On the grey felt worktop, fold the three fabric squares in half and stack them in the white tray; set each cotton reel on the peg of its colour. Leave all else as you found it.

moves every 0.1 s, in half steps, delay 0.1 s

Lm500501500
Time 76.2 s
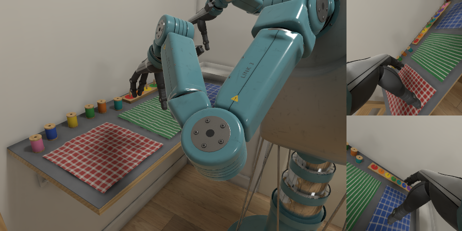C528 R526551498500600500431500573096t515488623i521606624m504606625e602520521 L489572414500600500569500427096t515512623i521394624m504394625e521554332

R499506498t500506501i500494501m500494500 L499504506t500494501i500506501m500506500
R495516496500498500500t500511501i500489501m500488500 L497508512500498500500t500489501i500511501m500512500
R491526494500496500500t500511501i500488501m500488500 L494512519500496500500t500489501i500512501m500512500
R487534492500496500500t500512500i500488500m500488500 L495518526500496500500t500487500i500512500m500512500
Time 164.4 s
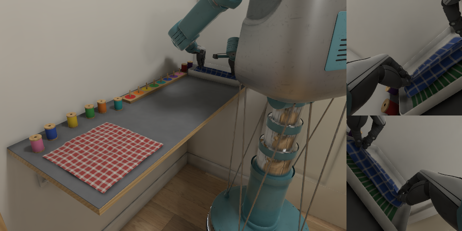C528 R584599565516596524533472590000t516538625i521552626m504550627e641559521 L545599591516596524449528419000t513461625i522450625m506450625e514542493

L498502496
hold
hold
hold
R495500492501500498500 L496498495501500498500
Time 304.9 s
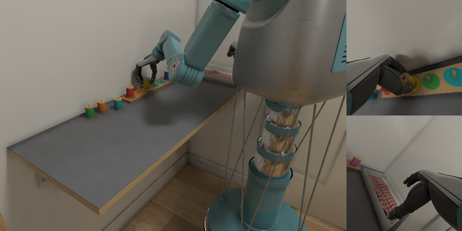C528 R576579546497586551495449586090t516495625i521599625m504600625e650567510 L476600524499600508599503484026t516476625i521434626m504435625e515561445

hold
Lt499492498
hold
hold
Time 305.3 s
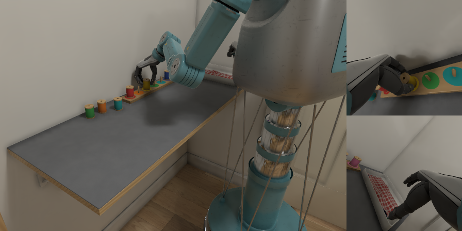C528 R576579546497586551495449586090t516495625i521599625m504600625e650567510 L476601524499600508599503484026t516476624i521434626m504435625e516561445

Lt500496499i500503499m500501499
Lt501500500i500499500m500501500
Lt501501500m500499500
Lt501501500i500498500m500498500
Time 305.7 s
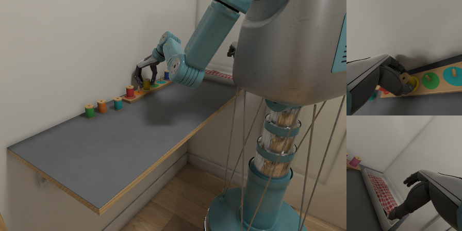C528 R576579546497586551495449586090t516495625i521599625m504600625e650567510 L476601524499600508599503484028t516477624i522433626m504435625e516561445

Lt500502500i500498500m500497500
Lt500503500i500497500m500497500
Lt500506500i500492500m500491500
Lt499504500i500493500
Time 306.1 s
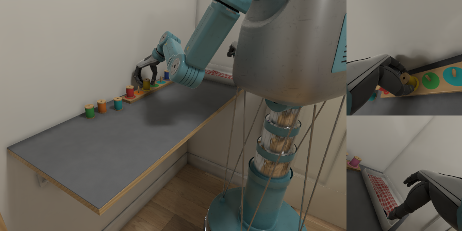C528 R576579546497586551495449586090t516495625i521599625m504600625e650567510 L476601524498600508599503484033t516479624i522430626m504432625e516561445

Lt499502500i500496500m500494500
hold
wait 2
L500490500e490496500
L500480500
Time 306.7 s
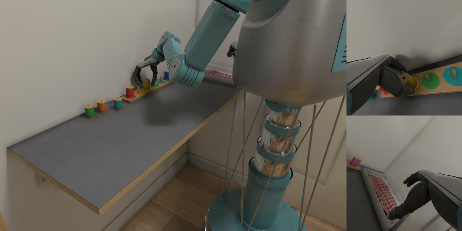C528 R576579546497586551495449586090t516495625i521599625m504600625e650567510 L476601524498600508599503484043t515482624i522425626m504425625e516561445

L500466500
L498454496
L492446481
L482444465500498500500
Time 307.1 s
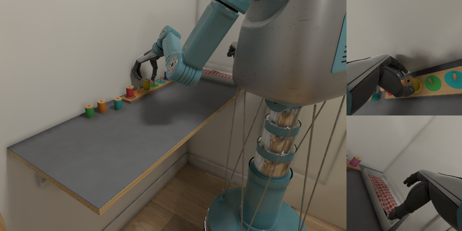C528 R576579546497586551495449586090t516495625i521599625m504600625e650567510 L475592523498600508599503484043t515482624i522425626m504425625e513560444

L470458445500492500500
L459474429500484500500
L454486423500480500500
L453492424501480498500e488490447
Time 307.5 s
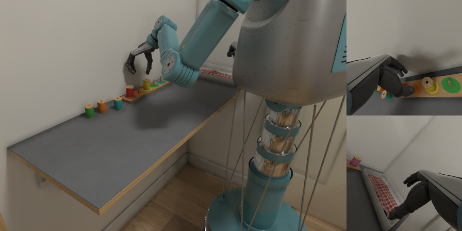C528 R576579546497586551495449586090t516495625i521599625m504600625e650567510 L468584511498600508600503492043t515482624i522425626m504425625e510558435

L450498425503480500500e490490448
L450500425502480501500e495490452
L449504423500480500500e498490455
L446504426500480500500e498488458
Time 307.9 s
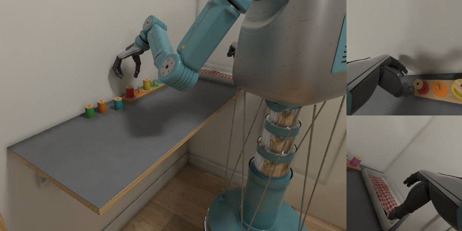C528 R576579546497586551495449586090t516495625i521599625m504600625e650567510 L459583496497600509600503506043t515482624i522425626m504425625e508557426

R500500500 L445506428500482500500e497490462
L446508429500484500500e499490463
L444510430502484501500e499488466
L444510430502486501500
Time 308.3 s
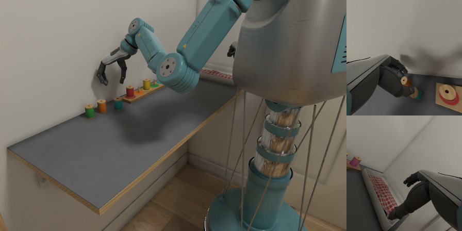C528 R576579546497586551495449586090t516495625i521599625m504600625e650567510 L445585478496599509598502520043t515482624i522425626m504425625e508553416

L447512438500490500500
L453514447500494500500
L459516455
L466520463499498502500
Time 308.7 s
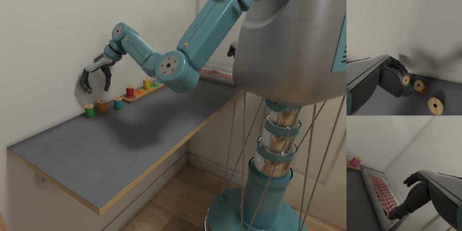C528 R576579546497586551495449586090t516495625i521599625m504600625e650567510 L435587467496599510596502527043t515482624i522425626m504425625e507552412

L476524476
L484524485
L492520494
L497516498
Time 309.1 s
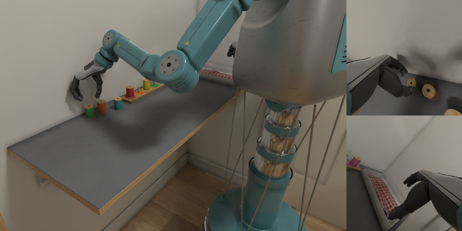C528 R576579546497586551495449586090t516495625i521599625m504600625e650567510 L429593460495599509596502528043t515482624i522425626m504425625e508551410

hold
hold
hold
L500504500
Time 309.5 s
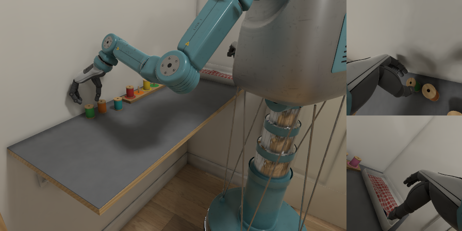C528 R576579546497586551495449586090t516495625i521599625m504600625e650567510 L429594460495599509596502527043t515482624i522425626m504425625e508551411

L500510500
L500516500
L500522500
L498528499
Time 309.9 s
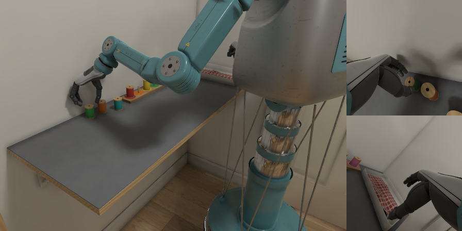C528 R576579546497586551495449586090t516495625i521599625m504600625e650567510 L429597460495599509596502527043t515482624i522425626m504425625e508552411

L500532500
L500532500
L500526500e501502498
L501514498e498498496
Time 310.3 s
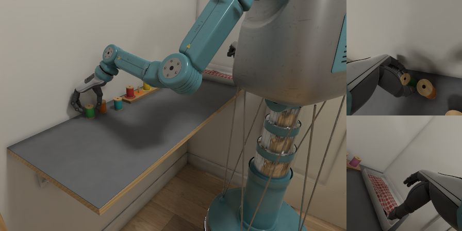C528 R576579546497586551495449586090t516495625i521599625m504600625e650567510 L429604460495599509596502528043t515482624i522425626m504425625e509553412

Le500498497
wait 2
Lt500496500i499504500m500503500
Lt500494500i499506500m500505500
Lt500494500i500506500
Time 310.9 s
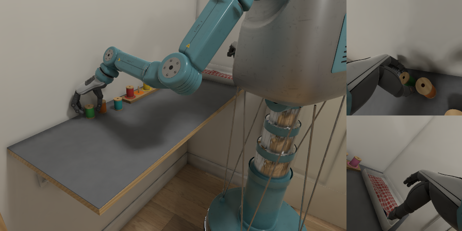C528 R576579546497586551495449586090t516495625i521599625m504600625e650567510 L429604460495599509596502527042t515482624i521425626m504425625e509553412

Lt500495500i500507500m500505500
Lt500496500i500507500m500505500
Lt500496500i500504500m500505500
Lt500501500i500501499m500505500
